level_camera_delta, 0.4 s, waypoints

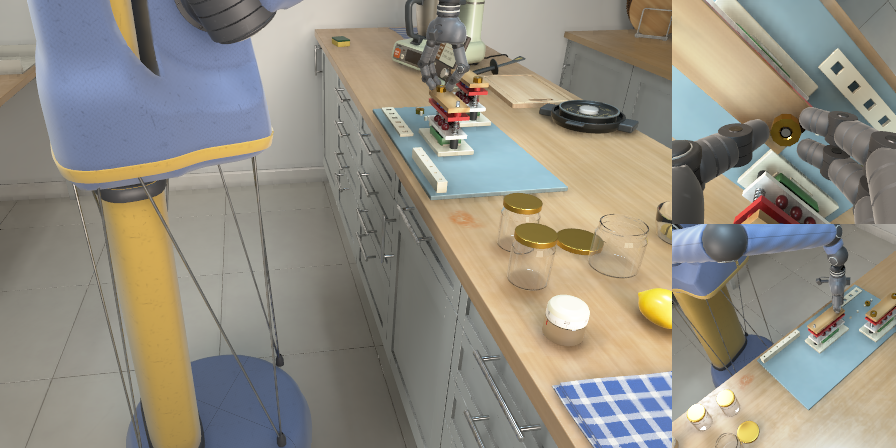R 296 431 1591, 1 100 -1, -76 1 65, 25, tips 0 -25 176, 15 23 177, -15 23 177. Base. Camera 1518, 0 48 87, 100 0 0

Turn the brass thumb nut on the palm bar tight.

R502500500499407500501t500499500i500501501m500501501 B500500500
